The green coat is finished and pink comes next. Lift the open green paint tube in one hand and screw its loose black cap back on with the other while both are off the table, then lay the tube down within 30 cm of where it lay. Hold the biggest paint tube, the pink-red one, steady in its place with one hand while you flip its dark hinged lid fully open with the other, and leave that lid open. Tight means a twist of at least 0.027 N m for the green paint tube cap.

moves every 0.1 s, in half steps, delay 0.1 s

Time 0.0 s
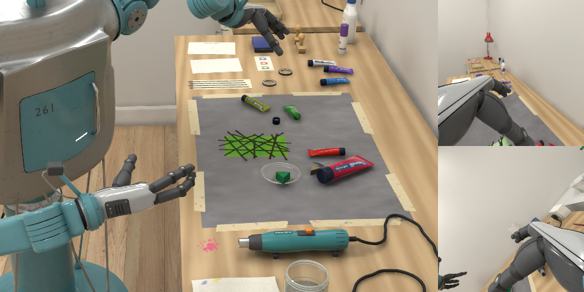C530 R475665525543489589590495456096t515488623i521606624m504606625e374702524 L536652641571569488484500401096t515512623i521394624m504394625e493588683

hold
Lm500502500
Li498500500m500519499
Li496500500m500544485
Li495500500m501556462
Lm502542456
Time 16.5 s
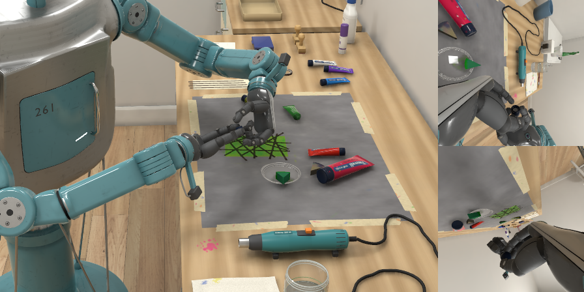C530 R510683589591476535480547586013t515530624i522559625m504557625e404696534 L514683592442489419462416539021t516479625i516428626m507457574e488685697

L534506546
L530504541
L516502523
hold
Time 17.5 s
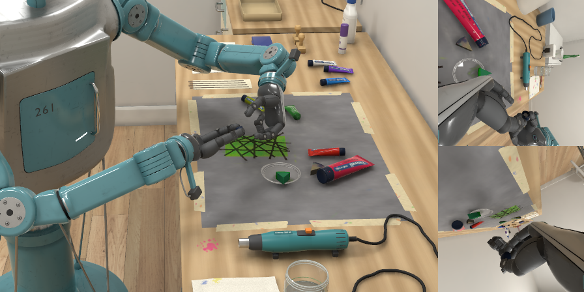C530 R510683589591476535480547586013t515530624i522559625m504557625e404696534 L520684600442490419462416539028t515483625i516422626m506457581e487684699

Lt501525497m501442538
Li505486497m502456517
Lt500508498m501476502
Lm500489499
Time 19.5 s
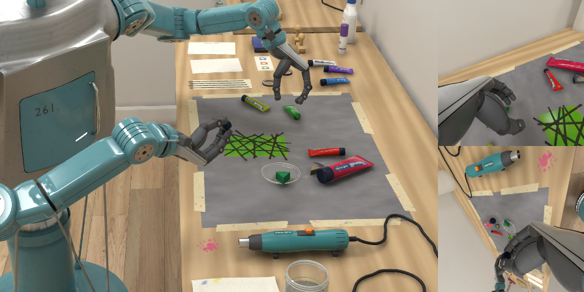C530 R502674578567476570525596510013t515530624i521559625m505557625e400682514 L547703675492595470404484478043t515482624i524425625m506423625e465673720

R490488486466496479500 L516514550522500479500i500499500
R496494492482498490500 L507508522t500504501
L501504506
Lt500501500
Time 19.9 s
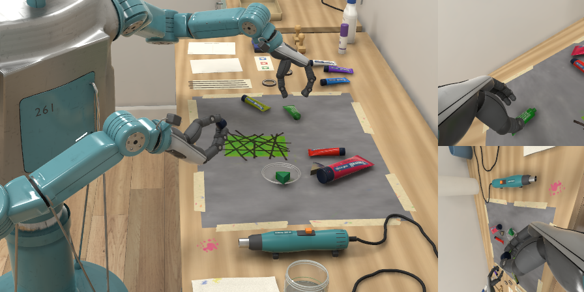C530 R501673576562482576537593491013t515530624i521559625m505557625e399680512 L551705685504598483403500477041t515481624i524425625m506425625e461674721

hold
L500500500
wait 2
L501524496t500499500
L503548492t500494500i500502500m500503500e495508497
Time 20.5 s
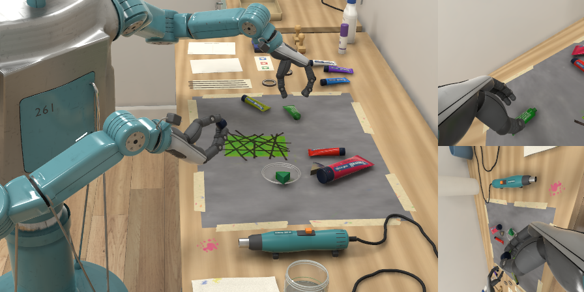C530 R501673576563482576537593492013t515530624i521559625m505557625e399680512 L551707684504598483403500477042t515481624i524425625m506425625e461675720

L503552492t500499500i500500501m500501500e495508497
L502544494501500498500t500494499i500503500m500503499
L499536494t500501500i500501500m501500500
L499528494
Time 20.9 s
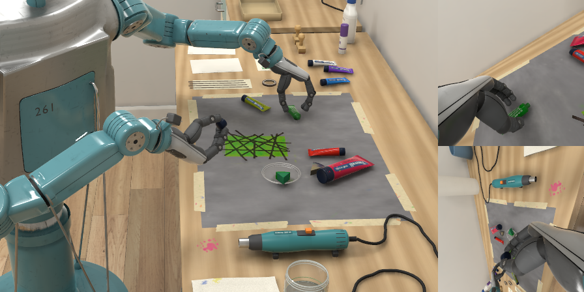C530 R501673576563482576537593492013t515530624i521559625m505557625e399680512 L551717683504599483403500477035t515477624i524427625m506427625e460677719

L499516497m500499501
hold
Lt500501500
hold
Lt500498500i500503500m500502500
Lt500496500i500505500m500504500
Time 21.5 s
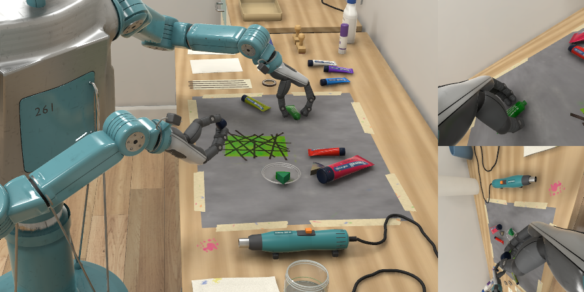C530 R501673576563482576537593492013t515530624i521559625m505557625e399680512 L551718683505598483403501477037t515479624i524427625m506427625e460677719

Lt500496500i500505500
Lt500496500i500505500m500504500
L500502500t500496500i500505500m500504500
Li500505500m500504501
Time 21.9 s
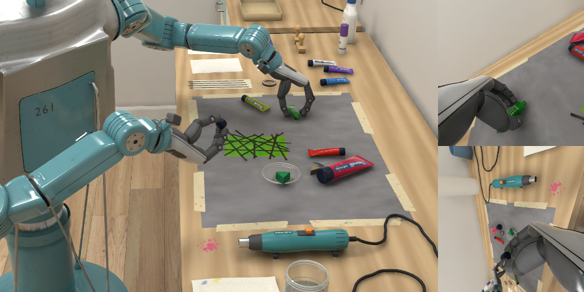C530 R501673576563482576537593492013t515530624i521559625m505557625e399680512 L551718683505598483403501477027t515474624i524433625m507431625e460677719

Lt500497500i500505500m500504501
Lt500496500i500505500m500504500
Lt500499500i500503500m500505500
Lt500501500i500500499m500505500
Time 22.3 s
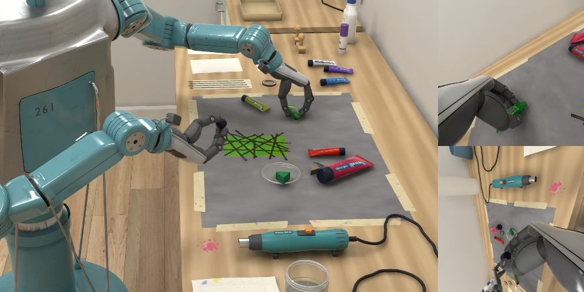C530 R501673576563482576537593492013t515530624i521559625m505557625e399680512 L552718683505598483403501477021t515472625i524437626m507435625e460677719

Lt500497499i500503499m500501500
Lt500492498i499504499
hold
Lm500501499
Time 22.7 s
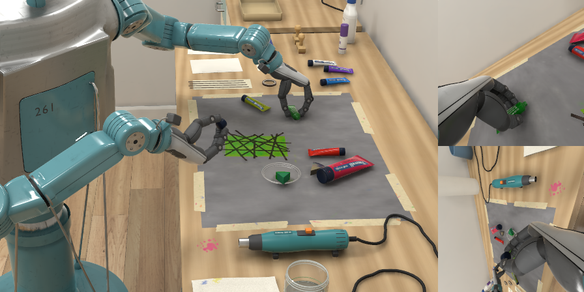C530 R501673576563482576537593492013t515530624i521559625m505557625e399680512 L551718682505598483403501477020t515472624i524438625m507436625e460677719

hold
Lt501494499
hold
R500500500498500499500 L498496499
R496496495488498492500 L491464484499504504500
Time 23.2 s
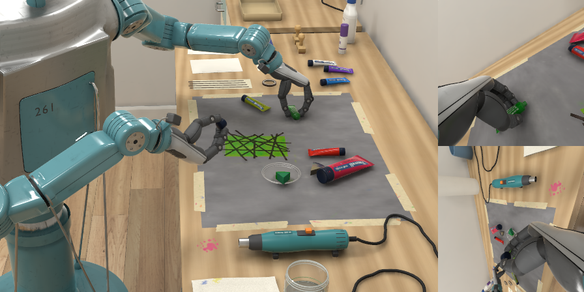C530 R501673576562482576537593491013t515530624i521559625m505557625e399680512 L551718682504598483403500477020t515472624i524438626m507435625e460677719

R494492491479498485500 L483430464498510506500
R492488487473498483500 L473428437498516510500
R492488487471496482500 L464444419497522515500e542470502
R494490488471496482500 L461456409496526517500e549466500
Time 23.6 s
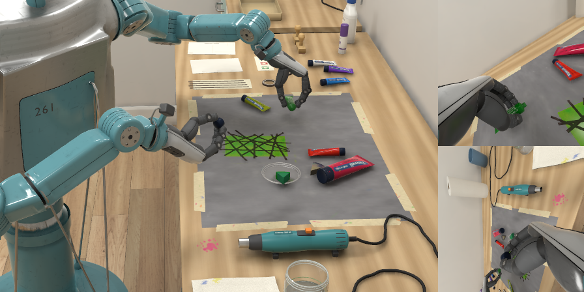C530 R499671574559489580548585476013t515530624i521559625m505557625e398677509 L546705671496598481401493487020t515472624i524438626m507435625e466672720

R494490488472496481500 L458460405496526517500
R492490487472496481500 L457460404496526517500
R491490489471496482500 L457460404496526517500
R491488489471498482500 L457462407496524517500
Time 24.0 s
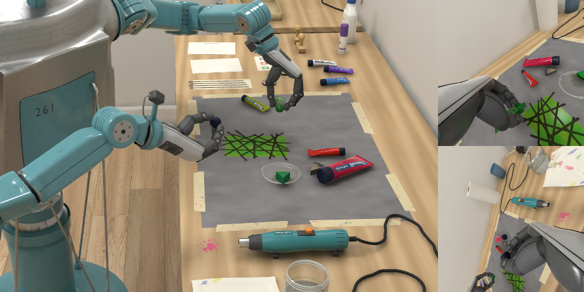C530 R498669572556497583559572463013t515530624i521559625m505557625e397676507 L538698653483597481402483504020t515472624i524438626m507435625e475667719

R492488490471498482500 L458462405496524517500
R492490490473496483500 L458462405496526517500
R494490488474496482500 L458460405494526515500
R491488489472496481500 L458460405494524515500
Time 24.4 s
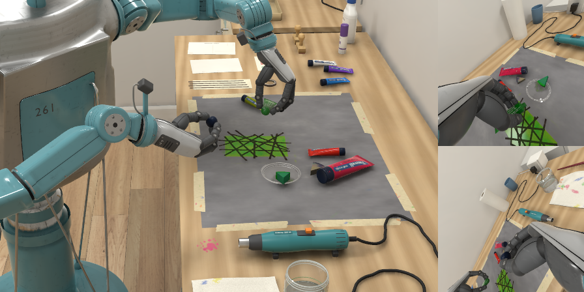C530 R496667569554508584569553450013t515530624i521559625m505557625e394673504 L527688631467593484407471525020t515472624i524438626m507435625e494649712

R491488489471496482500 L458460403493524517500
R492488490471496482500 L458460403493524517500e550378432
R492490490472498481500 L458462403493524517500e541394424
R492490490474498482500 L458462403494526515500e535412415
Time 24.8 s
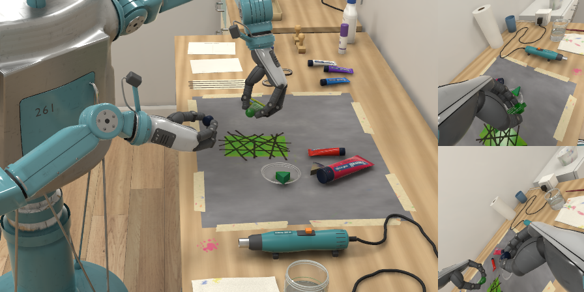C530 R494665567554518582576531443013t515530624i521559625m505557625e392671502 L518680611453588488417462541020t515472624i524438626m507435625e505624699

R491490489473496483500 L459460401494526515500e529426408
R491490489471496482500 L459460401493524517500e524444409
R491488492472496481500 L459460401493524517500e521458407
R491488492472496481500 L457462404493522514500
